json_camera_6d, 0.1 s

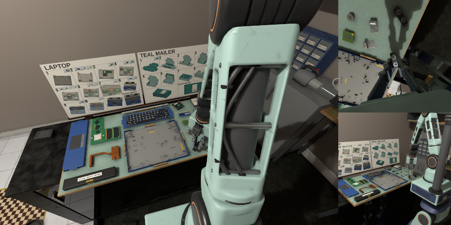R 133 146 707, 1 69 72, 79 44 -43, 17. Base. Camera 686, 0 -69 -72
{"arm": {"position": [0.133, 0.146, 0.707], "rotation": [0.610, -0.578, 0.543, 0.793, 0.436, -0.426], "gripper": 0.017}, "base": [0.000, 0.000, 0.000]}

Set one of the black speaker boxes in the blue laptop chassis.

{"arm": {"position": [0.112, 0.150, 0.701], "rotation": [0.766, -0.463, 0.445, 0.642, 0.552, -0.532], "gripper": 0.010}, "base": [0.000, 0.000, 0.000]}
